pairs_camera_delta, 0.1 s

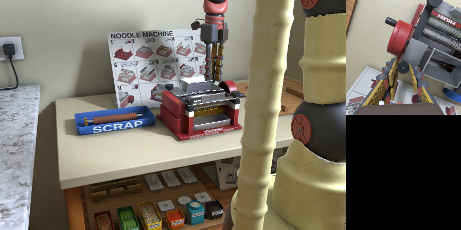R 136 -137 1106, 0 93 37, -65 28 -71, 26. Camera 432, 0 -92 -38

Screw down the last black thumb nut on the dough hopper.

position x=-1 y=-1 z=+1 rotation rx=+0.4 ry=+16.2 rz=+6.5 grip=+15
